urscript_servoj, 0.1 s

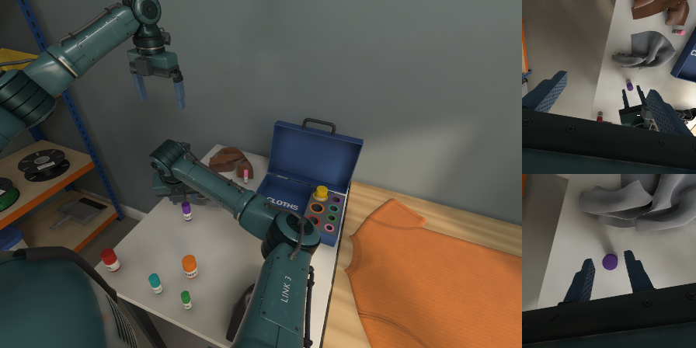R joints 73 -1 -78 83 57 -87 48, 480 119 84, 29 18 -94, 52 -86 0, 42. L joints 103 21 -71 44 82 -115 24, 595 229 309, 0 0 -100, 0 -100 0, 110. Torso joints 363. Base. Camera 78 -235 605, 73 24 -64, 35 -93 5
servoj([1.2823, -0.0111, -1.3527, 1.4445, 0.9901, -1.5129, 0.8353]) # right
rq_move(158) # right
servoj([1.8027, 0.3623, -1.2457, 0.7737, 1.4297, -2.0099, 0.4162]) # left
rq_move(0) # left
set_torso([0.363])
set_base([0.000, 0.000, 0.0000])

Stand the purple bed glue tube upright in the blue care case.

servoj([1.2555, -0.0081, -1.3707, 1.4381, 0.9664, -1.4861, 0.8337]) # right
